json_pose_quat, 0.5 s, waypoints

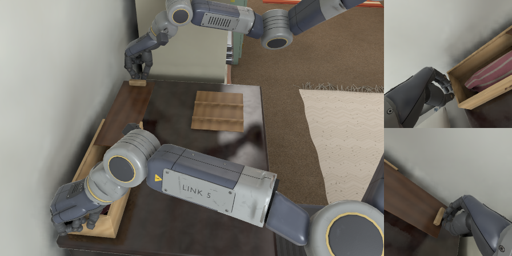R 682 -204 91, 3 -1 -100, 100 0 3, 3, tips 15 37 124, 23 55 125, 6 56 125, -10 40 66, -22 39 60. L 683 294 70, 4 0 -100, -100 -1 -4, 4, tips 15 -37 125, 23 -55 125, 6 -56 125, -9 -41 66, -21 -39 60. Base. Camera 443 651 626, 7 -76 -64, -100 -10 0
{"right": {"position": [0.682, -0.204, 0.091], "rotation": [0.014, 0.709, 0.705, 0.010], "gripper": 0.003, "thumb": [0.015, 0.037, 0.124], "index": [0.023, 0.055, 0.125], "middle": [0.006, 0.056, 0.125], "ring": [-0.010, 0.040, 0.066], "little": [-0.022, 0.039, 0.060]}, "left": {"position": [0.683, 0.294, 0.070], "rotation": [0.012, -0.709, 0.705, -0.013], "gripper": 0.004, "thumb": [0.015, -0.037, 0.125], "index": [0.023, -0.055, 0.125], "middle": [0.006, -0.056, 0.125], "ring": [-0.009, -0.041, 0.066], "little": [-0.021, -0.039, 0.060]}, "base": [0.000, 0.000, 0.000]}

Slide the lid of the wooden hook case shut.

{"right": {"position": [0.682, -0.108, 0.091], "rotation": [0.013, 0.706, 0.708, 0.012], "gripper": 0.005, "thumb": [0.015, 0.037, 0.125], "index": [0.024, 0.057, 0.126], "middle": [0.006, 0.056, 0.126]}, "left": {"position": [0.682, 0.290, 0.070], "rotation": [0.012, -0.707, 0.707, -0.013], "index": [0.024, -0.057, 0.126], "ring": [-0.010, -0.041, 0.066], "little": [-0.021, -0.039, 0.059]}}
